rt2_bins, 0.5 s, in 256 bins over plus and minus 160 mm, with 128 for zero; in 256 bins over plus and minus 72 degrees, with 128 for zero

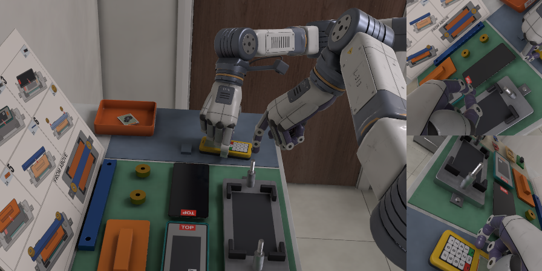R 542 -132 858, 1 0 -100, 22 98 1, 25, tips 17 20 107, 21 75 108, 6 45 63, -10 43 56, -22 41 51. L 440 58 996, -19 0 -98, -98 0 19, 0, tips 33 -78 95, 29 -110 121, 5 -40 64, -10 -38 59, -22 -38 54. Camera 606 787 1497, -1 -83 -55, -100 -2 5

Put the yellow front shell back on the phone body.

0 128 128 139 128 128 128 181 126 106 136 128 151 138 128 128 128 128 128 128 128 128 128 128 128 128 128 128 128 255 128 128 128 128 128 128 128 128 128 128 128 128 128 128 128
